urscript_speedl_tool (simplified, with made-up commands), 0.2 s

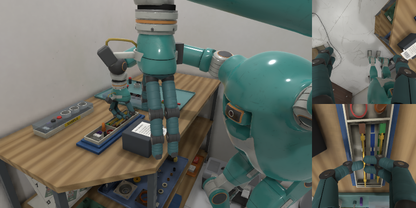R -132 425 758, 5 100 3, -89 3 46, 0, tips 0 -9 130, 12 7 131, -12 7 131. L 1 174 300, 0 100 0, -23 0 97, 126, tips 0 75 145, 12 -74 147, -12 -74 147. Base. Camera 462, 1 42 91, 100 -3 0

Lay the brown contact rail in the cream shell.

right: speedl(in_tool([-0.001, 0.004, 0.000, 0.31, 0.01, 0.03]), a=5)
right: rq_move(255)
right: set_thumb([0.000, 0.000, 0.000])
right: set_index([0.000, 0.000, 0.000])
right: set_middle([0.000, 0.000, 0.000])
left: speedl(in_tool([0.000, 0.000, 0.000, 0.00, 0.00, 0.00]), a=5)
left: rq_move(0)
left: set_thumb([0.000, 0.000, 0.000])
left: set_index([0.000, 0.000, 0.000])
left: set_middle([0.000, 0.000, 0.000])
set_base([0.000, 0.000, 0.00])
